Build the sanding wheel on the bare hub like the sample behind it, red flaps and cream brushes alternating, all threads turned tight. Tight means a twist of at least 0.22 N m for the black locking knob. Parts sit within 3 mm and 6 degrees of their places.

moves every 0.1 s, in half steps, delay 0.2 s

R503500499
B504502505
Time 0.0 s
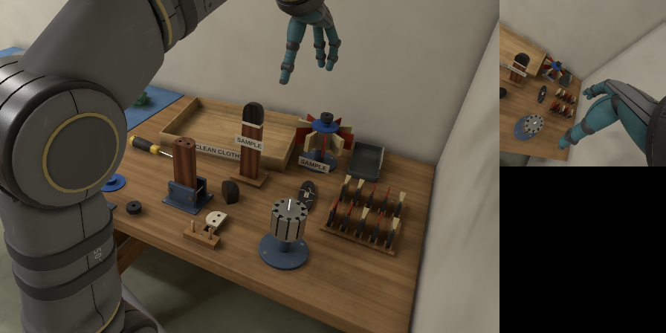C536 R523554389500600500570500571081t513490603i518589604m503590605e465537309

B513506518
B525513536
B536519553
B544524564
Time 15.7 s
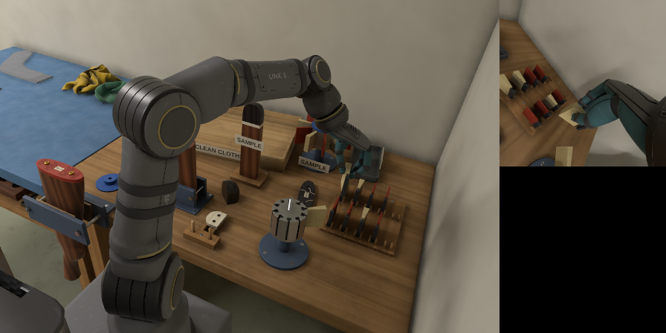C536 R549613409501600500597499475005t513529604i517547606m503547605e471559352

R416518508
R453526504499494502500
R482524503
hold
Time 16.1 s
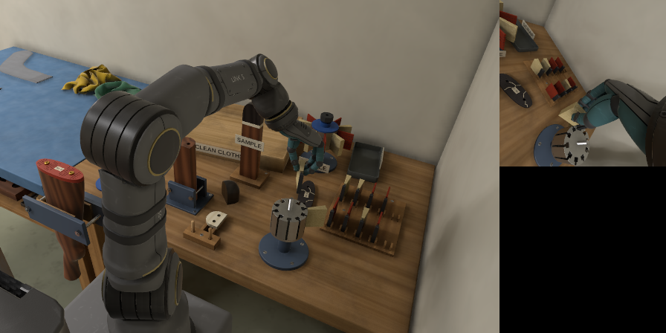C536 R530615410501600500599499485005t513529604i517547606m503547605e469558341

hold
hold
R504504500502502501500
R506508501503504499500
R506508501
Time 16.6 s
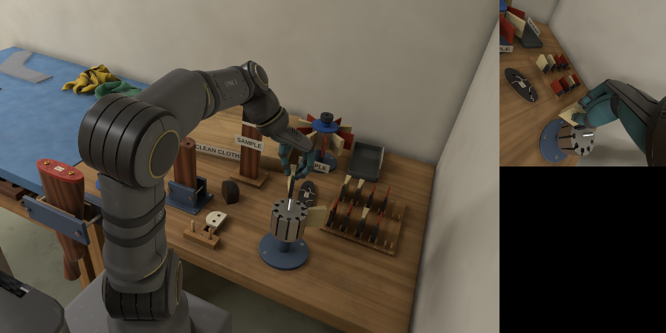C536 R528617410500600500599500485005t513529604i517547606m503547605e469558341

R504508500501502498500
R504510500
R503514499
R501514498
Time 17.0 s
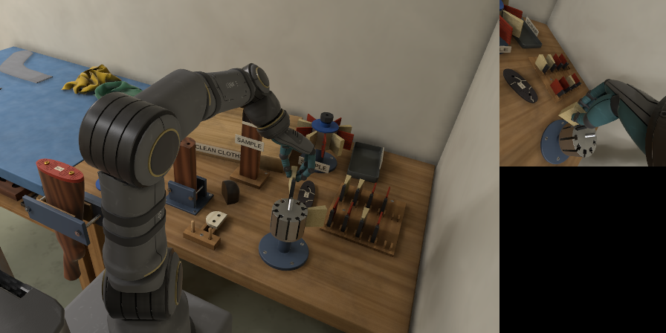C536 R529619411501600501599499484005t513529604i517547606m503547605e469558342

R500512496
hold
hold
hold
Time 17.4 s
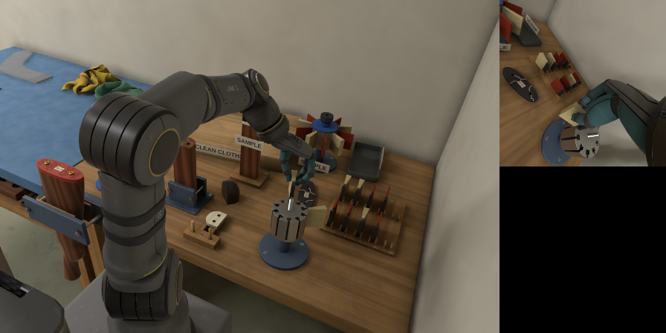C536 R529621410501600501599499484005t513529604i517547606m503547605e469558342

R500508500
R500520500
R500540500
R502554501
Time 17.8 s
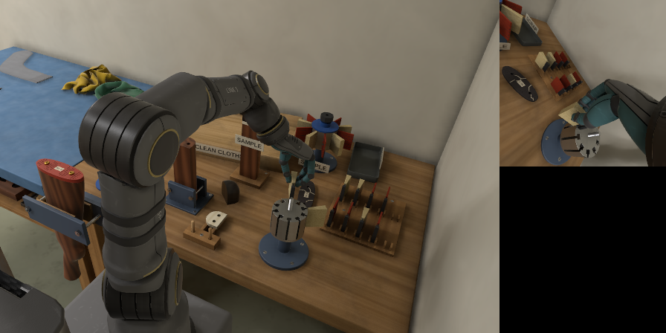C536 R529622410501600501599499484005t513529604i517547606m503547605e469558342

R501552498
R501538498
R501520498
hold
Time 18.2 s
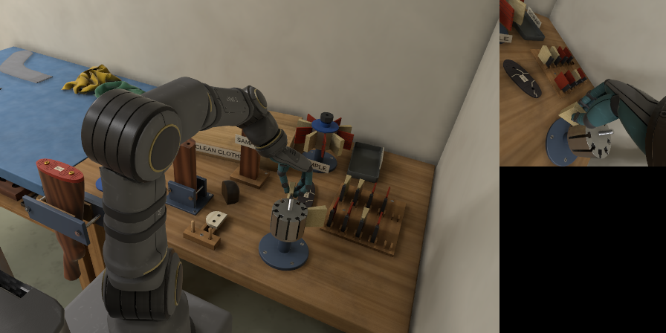C536 R529630410501600501599499484005t513529604i517547606m503547605e469558345

hold
hold
R501500498t501507498i500495498m500498499
R501498498t499500500i500499500m500499500
R501488498t500499500i500501500m500501500
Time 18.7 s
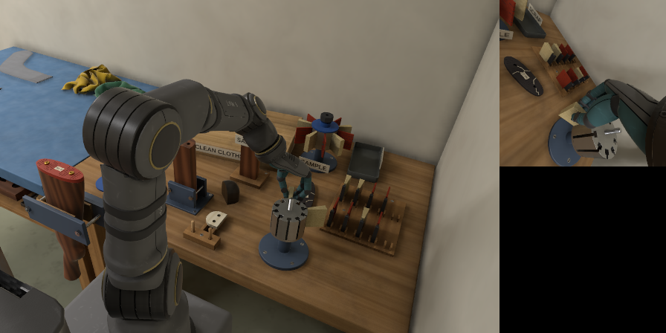C536 R529632410501600501599499484005t513529604i517547606m503547605e469558345

R506472501t500499500i500502500m500502500
R525444508505504499500t500498500i500502500m500503500
R551426516513506498500t500498500i500503500m500503500
R587436526521512496500t500495500i500506500m500506500
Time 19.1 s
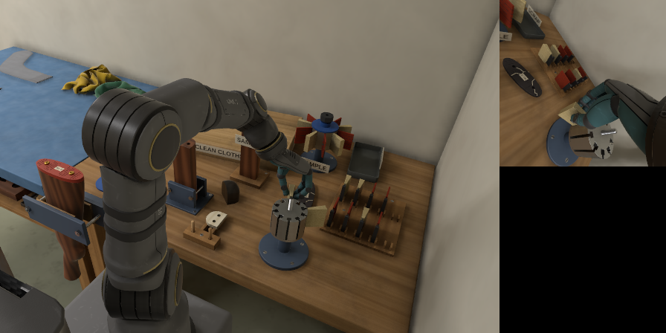C536 R530627410501600502599499483010t513526605i517549606m503549605e469558344

R617460535526516495500t500499499
R633484542528518491500t500500499
R638496546531518491500i500501500
R639502544532518489500t500501500
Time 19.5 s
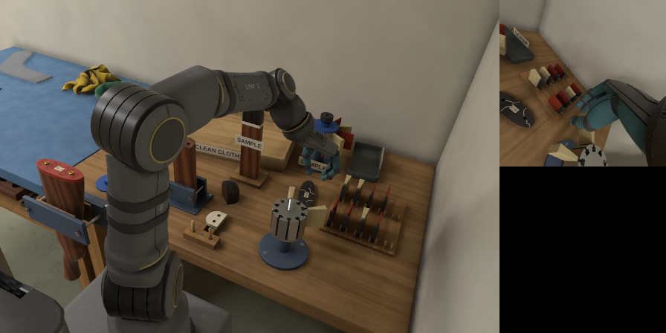C536 R548619417504599515597500474019t513523604i517555606m503554605e471559353

R639510544532518489500
R639536544531518488500
R635566543529518487500
R621596540527518486500
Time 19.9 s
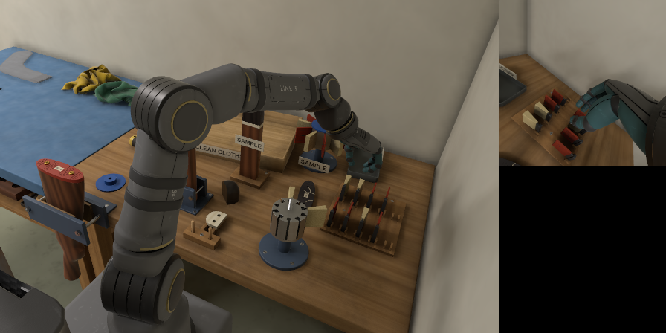C536 R572620425512594533593500464019t513524604i517555606m503555606e479565371

R602606533523514488500
R564592522517508491500
R532564510
R508532502504502498500
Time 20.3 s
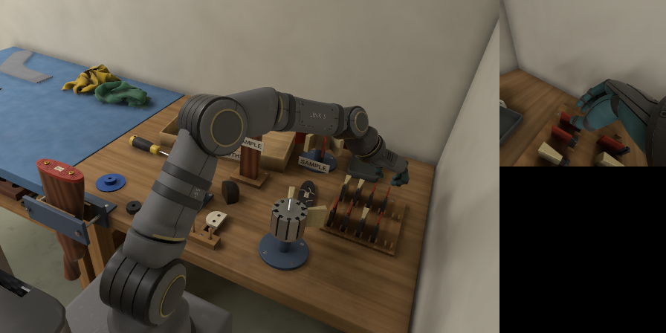C536 R591637432521588543590500456018t513524604i517555606m503555606e491577383

hold
hold
hold
R502508501t500503500i500496500m500497500
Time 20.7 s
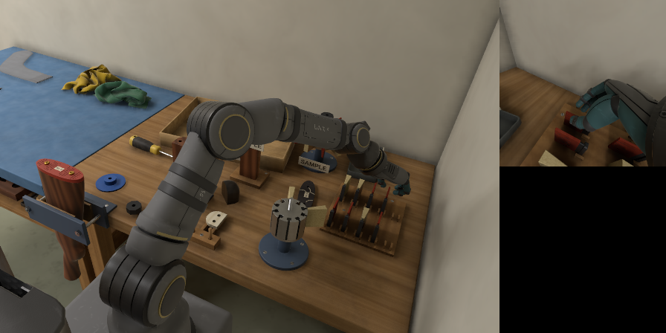C536 R592641432523587545589500455018t513524604i517555606m503555606e492579385

R502518501t500505500i500493500m500494500
R501530503500498500500
R499534502t500505500i500493500m500494500
R499526502t500504500i500493500m500494500
R500514500t500504500i500494499m500494499
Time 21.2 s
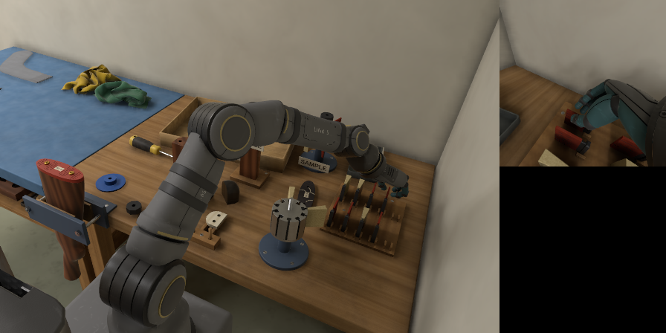C536 R592644433522587545590500456009t513528604i517549606m503549606e492580386

Rt500505500m500495499
Rt500502499i500497499m500499499
Rt500506497i500496498m500499499
R500496500
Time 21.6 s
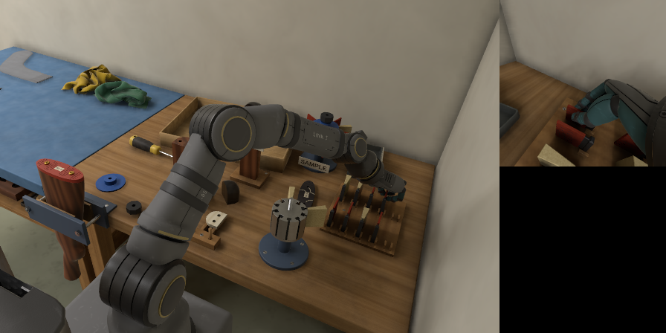C536 R592647433522587545590500456001t513530605i518544606m503544606e492581386

R500476500t501507498i500495498m500498499
R500450500
R495418497
R482398491500504500500
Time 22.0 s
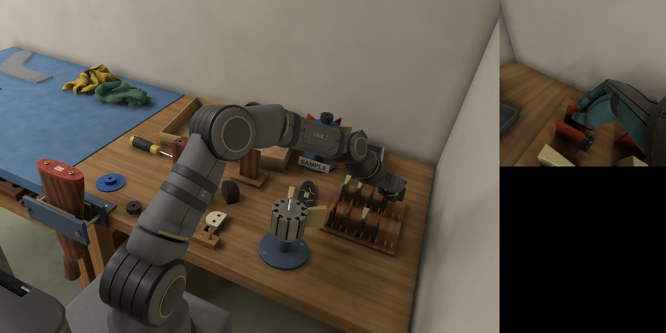C536 R592645433522587545590500456001t513531604i518543605m503545605e492580385

R451384477500508500500
R418384462500514500500
R390396450500518500500
R376416442499520502500e414432402
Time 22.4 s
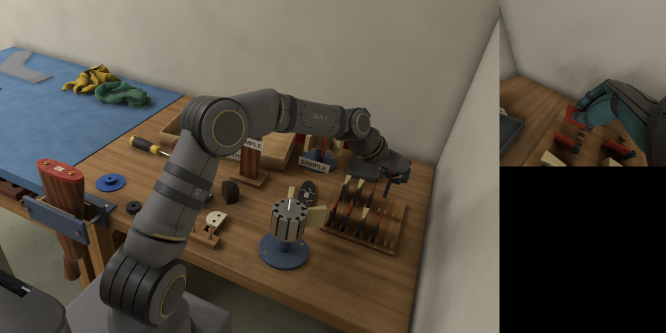C536 R587627430524586544588500453000t513531604i519543605m503545605e484571379

R373450440499520502500
R373476440499522502500
R372496442499522502500
R373502443499522502500
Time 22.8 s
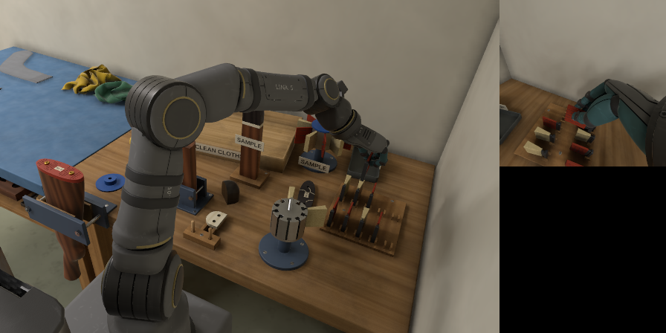C536 R566613420529586542582500443000t513531604i519543605m503545605e471560359

R383506446500520500500
R398508453500518500500
R429518467
R459526483497506501500
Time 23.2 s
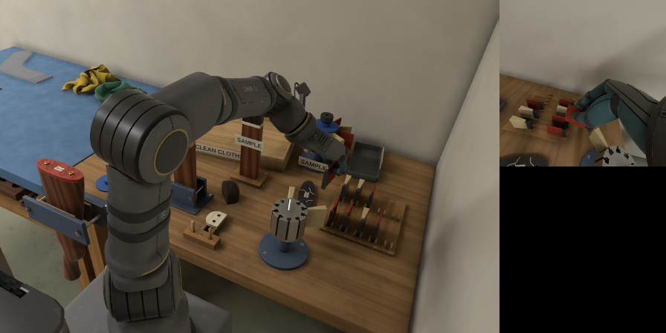C536 R544613410534586538574500433000t513531604i519543605m503545605e473559337

R485522493
R496512500499502502500
hold
hold
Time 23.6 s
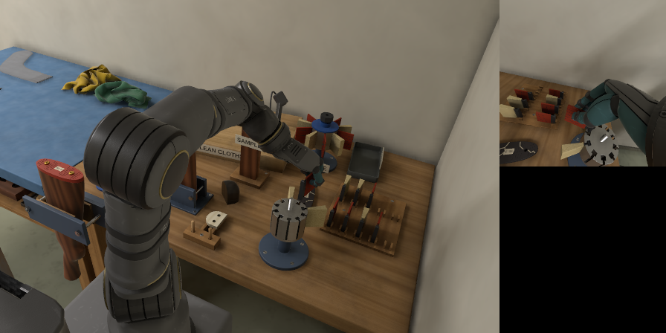C536 R537617406535586536572500430000t513531604i519543605m503545605e473559335

R502500501
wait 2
R502502501497506501500
R504506500497510501500
R504506500497510501500
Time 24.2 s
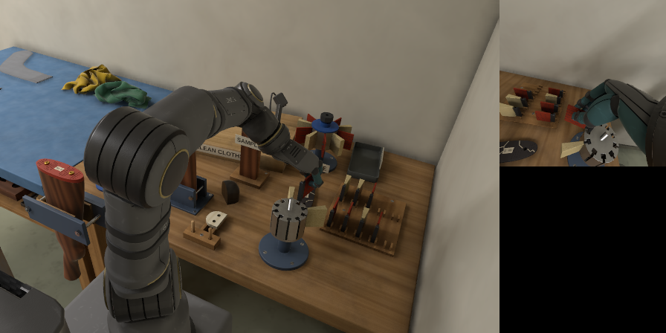C536 R537617406535587536571500430000t513531604i519543605m503545605e473559335

R504504500498506499500
R502508501
R500514500
R498516499
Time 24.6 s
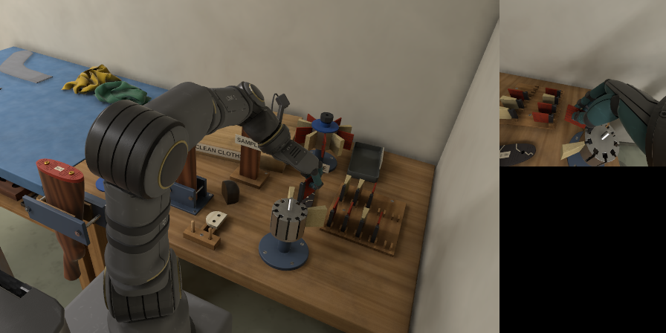C536 R538618406537587533568499426000t513531604i519543605m503545605e472559338

R498512496
hold
hold
hold
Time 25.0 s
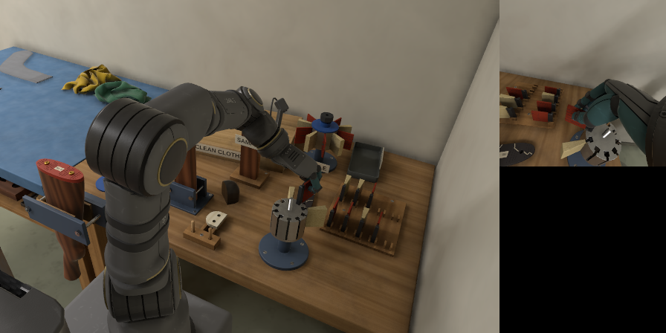C536 R537620405537587533568499426000t513531604i519543605m503545605e472559338

R502510501
R502520501
R500540500
R500554500
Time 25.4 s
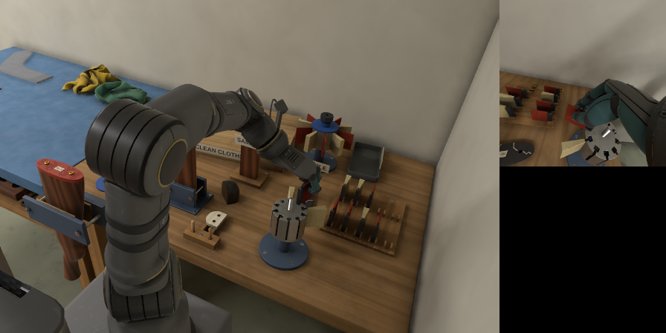C536 R537621405537587533568499426000t513531604i519543605m503545605e472559339

R500552500
R500538500
R500518500
hold
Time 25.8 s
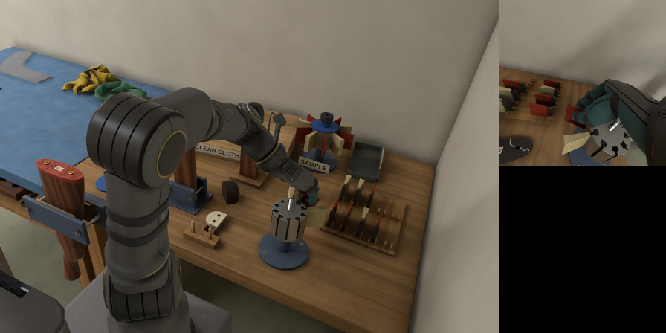C536 R537630405537587532568499426000t513531604i519543605m503544605e471558343

R502508497
R502508497501502503500
hold
hold
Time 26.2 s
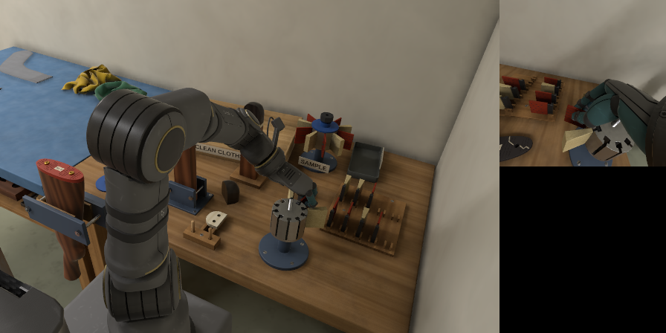C536 R537631406537587532568498426000t513531604i519543605m504544605e471558344

R502506497t501505498i499497499
R502502497t500502500i500499500m500499500
R502490497t500499500i500501500m500501500
R508476498502498501500t500499500i500501500m500502500
R537458501501492503500t500499500i500502500m500503500
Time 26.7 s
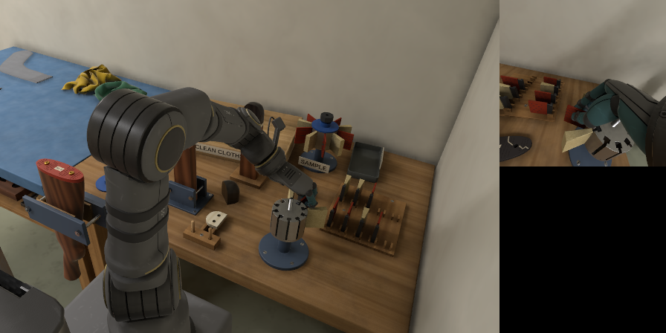C536 R537630405537587531567498426002t513529605i519543606m504544605e471558344

R570450504497484505500t500498500i500503500m500503500
R608462506494476510500t500494500i500508500m500507500
R634484506491470511500t501497499i500510500m500508500
R648514509491466511500t501498499
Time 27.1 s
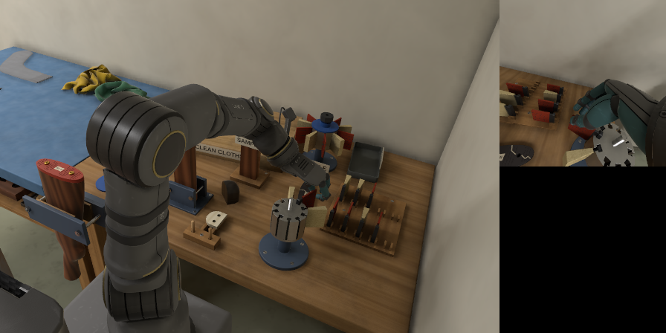C536 R546623406531589533573500432011t512524605i518547605m504548605e471558344

R649540512490464508500t500500499
R635570511490468505500t500502500i499501500
R617594507491472504500
R575588503
